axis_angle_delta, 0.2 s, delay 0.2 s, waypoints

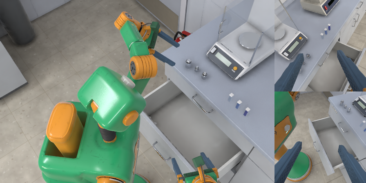R 306 -41 720, -25 71 -65, 95 32 -1, 80. L 229 355 734, 76 -2 -64, -12 -99 -11, 73. Camera 250 -373 1627, -13 52 -84, 99 14 -6

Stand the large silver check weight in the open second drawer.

right position: 0.1 0.0 0.0
left position: 1.8 5.6 -6.8; rotation: 0.21 0.72 0.66 11.6; gripper: 6.6
